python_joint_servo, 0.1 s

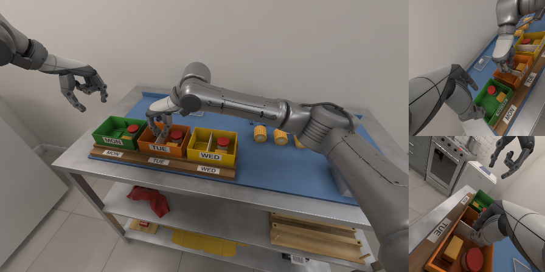R joints 75 27 -60 102 75 -61 8, 595 147 85, 1 7 -100, 20 98 7, 0, tips 17 44 134, 25 59 135, 6 59 135, -11 46 60. L joints 84 94 -69 123 99 -54 16, 585 326 214, 0 0 -100, -82 58 0, 28, tips 14 -20 134, 16 -82 135, 7 -47 80, -11 -44 71. Torso joints 632. Base. Head 0 42. Camera 139 2 487, 74 0 -67, 0 -100 0
right.servo_j([1.306, 0.465, -1.052, 1.774, 1.310, -1.060, 0.141])
right.gripper.move(0.000)
right.move_thumb(0.017, 0.044, 0.134)
right.move_index(0.025, 0.059, 0.135)
right.move_middle(0.006, 0.059, 0.135)
right.move_ring(-0.011, 0.046, 0.060)
left.servo_j([1.462, 1.634, -1.202, 2.138, 1.730, -0.951, 0.275])
left.gripper.move(0.028)
left.move_thumb(0.014, -0.020, 0.134)
left.move_index(0.016, -0.082, 0.135)
left.move_middle(0.007, -0.047, 0.080)
left.move_ring(-0.011, -0.044, 0.071)
torso.move(0.632)
base.move(0.000, 0.000, 0.000)
head.move(-0.002, 0.732)

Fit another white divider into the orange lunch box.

right.servo_j([1.299, 0.464, -1.057, 1.773, 1.302, -1.055, 0.139])
right.move_thumb(0.017, 0.060, 0.128)
right.move_index(0.023, 0.050, 0.132)
right.move_middle(0.006, 0.052, 0.132)
right.move_ring(-0.011, 0.045, 0.061)
